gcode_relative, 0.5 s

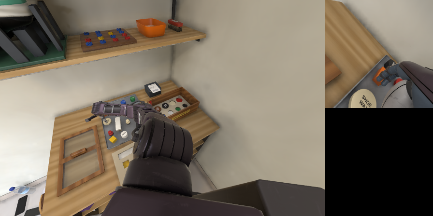R 519 -476 65, -1 1 -100, 69 -72 -1, 67, tips 12 0 105, 20 79 105, 5 79 105, -8 34 56, -18 33 49. Base. Head -83 49. Camera 61 -81 684, 8 -65 -75, -99 -12 0

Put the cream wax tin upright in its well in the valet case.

G91 G1 X-1.8 Y-0.3 Z-1.5 A0.0 B0.0 C0.0 S66.6
